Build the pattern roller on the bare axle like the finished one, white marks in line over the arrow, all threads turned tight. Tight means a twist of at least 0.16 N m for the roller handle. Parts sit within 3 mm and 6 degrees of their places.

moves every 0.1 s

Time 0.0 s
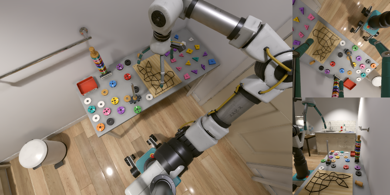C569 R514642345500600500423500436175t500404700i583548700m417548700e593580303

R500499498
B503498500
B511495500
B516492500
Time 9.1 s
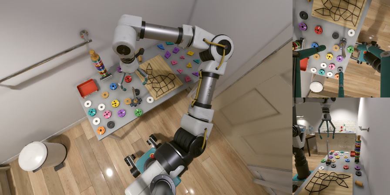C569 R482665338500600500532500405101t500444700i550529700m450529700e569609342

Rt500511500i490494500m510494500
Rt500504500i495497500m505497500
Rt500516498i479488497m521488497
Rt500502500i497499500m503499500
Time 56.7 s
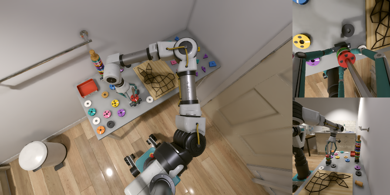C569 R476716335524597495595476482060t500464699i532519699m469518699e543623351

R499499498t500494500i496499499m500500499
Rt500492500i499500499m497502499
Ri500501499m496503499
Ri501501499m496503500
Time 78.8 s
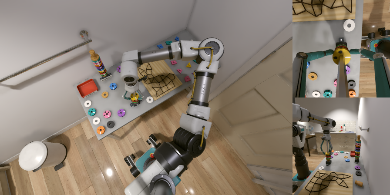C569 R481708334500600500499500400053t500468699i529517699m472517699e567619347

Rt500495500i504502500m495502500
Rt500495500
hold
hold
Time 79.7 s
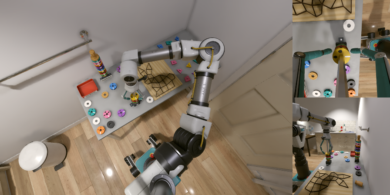C569 R481706334500600500499500400063t500462699i533519699m467519699e567619347

R499458499
R499441499
R499429498e505478489
R499426497e503476488
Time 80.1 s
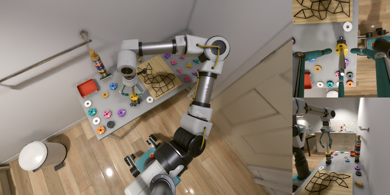C569 R481687334500600500499500400063t500462699i533519699m467519699e569614345

R498437496e499477489
R495453495
R489470493
R481483489
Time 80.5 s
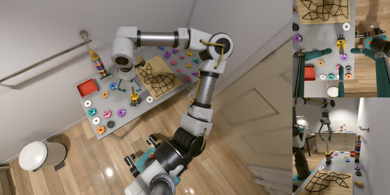C569 R478672333500600500499500400063t500462699i533519699m467519699e567607342

R465495481
R450506473
R440517468e439489500
R437526466e435492498
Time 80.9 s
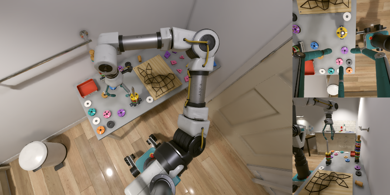C569 R463675325501600500499500400063t500462699i533519699m467519699e552602342

R439532467e435498497
R441536467500499501500e435504496
R442539469e438508495
R444542469e437513493
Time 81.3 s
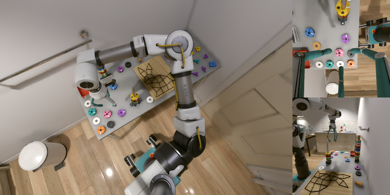C569 R443687315501600500500500400063t500462699i533519699m467519699e530601340

R446545470
R448547471
R450550473
R453554474
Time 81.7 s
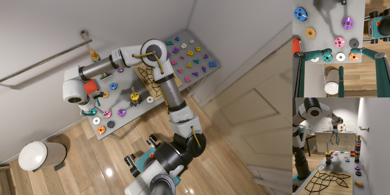C569 R426703306501600500500500400063t500462699i533519699m467519699e509607336

R459558477
R465559480
R476551486
R487539492
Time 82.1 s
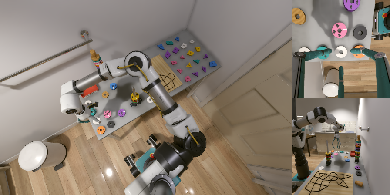C569 R415722300501600500500500400063t500462699i533519699m467519699e494618332

R495522496
hold
hold
hold
hold
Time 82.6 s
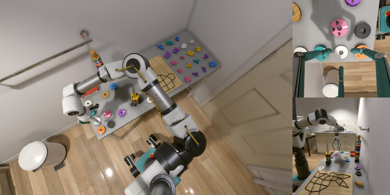C569 R414726300500600500500500400063t500462699i533519699m467519699e491622332

R500510499
R499520499
R499527498
R499525499
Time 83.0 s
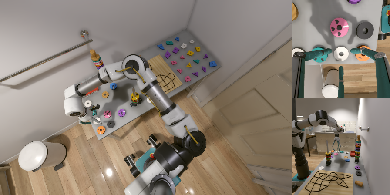C569 R414731300500600500500500400063t500462699i533519699m467519699e490625332

R500519498
R500513499
R500508499
R500503499e499500499
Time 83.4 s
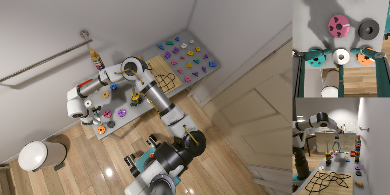C569 R414737300500600500500500400063t500462699i533519699m467519699e489628333

hold
Rm499501500
hold
hold
Rt500505500i496498500m504498500
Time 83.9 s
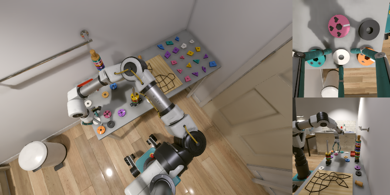C569 R414737300500600500500500400063t500462699i533519699m467519699e488627332

Ri497498500
Rt500505499i493496499m507496499
Rt500511498i484491497m516491497
Rt500518495i476486493m524486493
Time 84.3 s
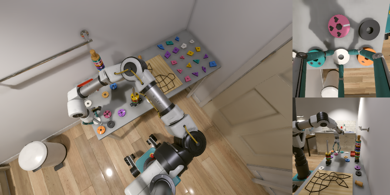C569 R414737300500600500500500400046t500470698i525514698m475514698e488627332

Rt500518496i478487494m522488494
Rt500516496i478488493
hold
R500494499m521488493
R500484499
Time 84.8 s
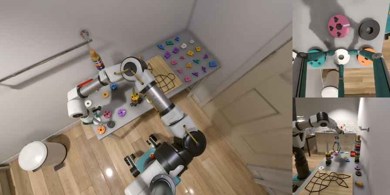C569 R414737300500600500500500400044t500472698i525514698m476514698e489627332

R500466499
R501446499
R505430501
R511423504
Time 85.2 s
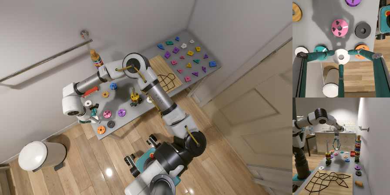C569 R415722300500600500500500400044t500472698i525514698m475514698e493619332

R519422508
R528425513
R537430517
R544436521e553471510
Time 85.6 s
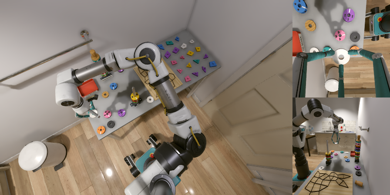C569 R423697304499600500500500400044t500472698i525514698m475514698e505607334

R550441524
R555447527i477489493m522489493
R559453529500499499500
R562459531
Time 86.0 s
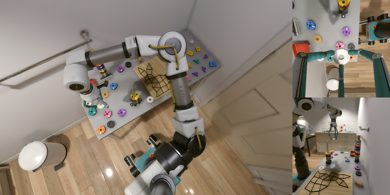C569 R440679313499600500500500400044t500472698i525515698m475514698e526600338

R565465532500498499500
R567470533500497499500e571504508
R569478534500495499500
R569485534501494499500
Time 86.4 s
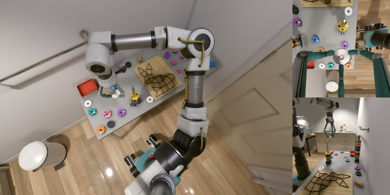C569 R462669325499600500503500400044t500472698i525515698m475514698e550600341

R562493530501494499500
R549499523
R531501514500498499500
R515501506
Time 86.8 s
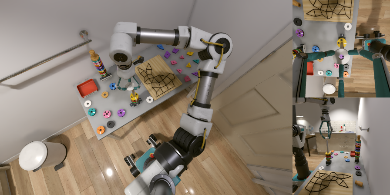C569 R479668333499600500508500400044t500472698i525515698m475514698e567607342

hold
hold
Rt500514497m523490493
hold
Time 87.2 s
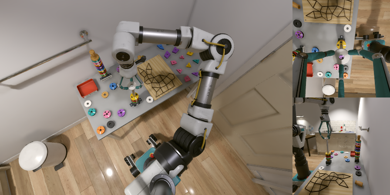C569 R481668334500600500509500400044t500472698i525515698m476514698e568608342

R500500499
R500504499
R500509499e503504501
R500513498e503504501
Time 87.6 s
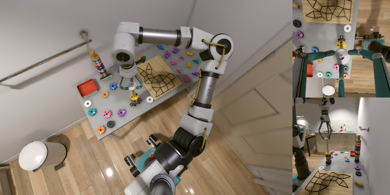C569 R481669334500600500509500400044t500472698i525515698m476515698e568608342

R500514498
R500514498
R500515499
R500517499
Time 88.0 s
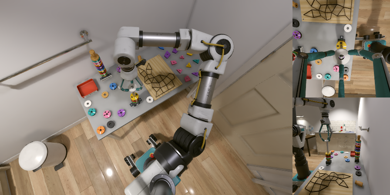C569 R481674334500600500509500400044t500472698i525515698m476515698e569609343

R500521499
R500530498t500513497i476489493m523489493
R500540499
R500549499e502519508
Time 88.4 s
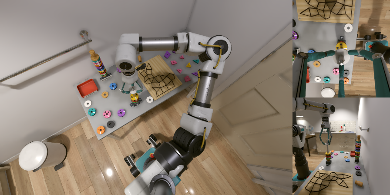C569 R481684334500600500508500400044t500472698i525515698m476515698e569613344

R501552499e499518507
R501547498
R500538498
R500528498
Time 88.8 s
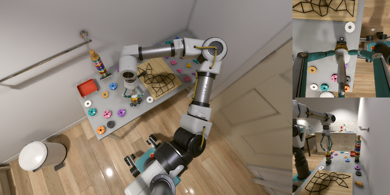C569 R481700334500600500508500400044t500473698i525515698m476515698e569618347

R500520499
R500511499
R500505499
hold
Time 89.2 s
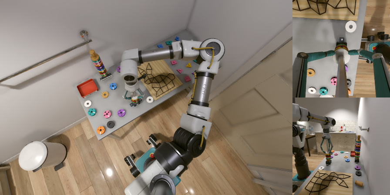C569 R481706334500600500509500400044t500473698i525515698m476515698e568620347

hold
hold
Rt500506499i488495497m512494497
Rt500499500i500500501m500500501
Ri501500500m499500500
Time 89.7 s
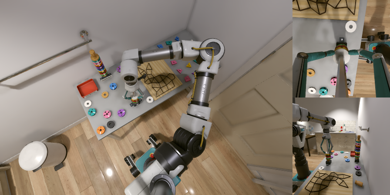C569 R481706334500600500509500400047t500471698i526516699m474515699e568620347

Rt500499500i501501500m499501500
Rt500498500i501501500m499501500
Rt500497500i502501500m498501500
Rt500492501i507503500m493504500
R500498498t500492501
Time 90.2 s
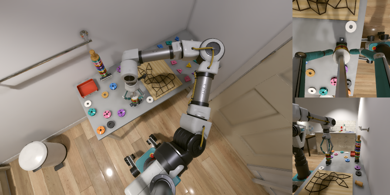C569 R481706334500600500509500400059t500465699i531518699m469518699e568620347

hold
Ri502501501m498501501
hold
R500497499t500499500
R500491499
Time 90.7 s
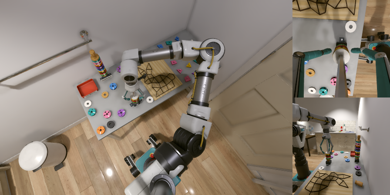C569 R481705334500600500509500400066t500461699i534520700m466520700e568620347

R499482499
R499465499500499500500
R499446498e504481491
R500430498500498499500
